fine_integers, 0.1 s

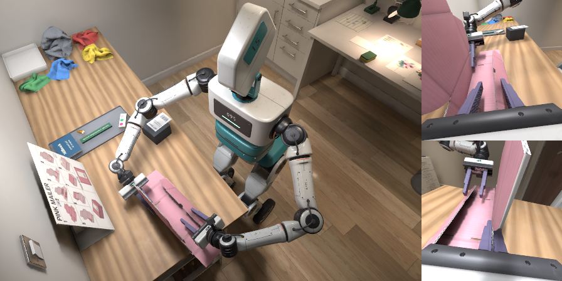R 582 -55 28, -1 88 -48, 100 -1 -3, 3. L 498 81 50, 0 -87 -50, -100 -1 1, 51. Base. Camera 701 454 1157, -41 -43 -81, -70 72 -3
58160,-5465,2806,-15823,-15368,-9063,295,49808,8061,4977,15955,-15676,9075,5136,0,0,0

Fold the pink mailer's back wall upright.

57681,-5230,2827,-15478,-15501,-8884,0,47962,9380,5281,16062,-15700,9202,5025,-1,-2,-3
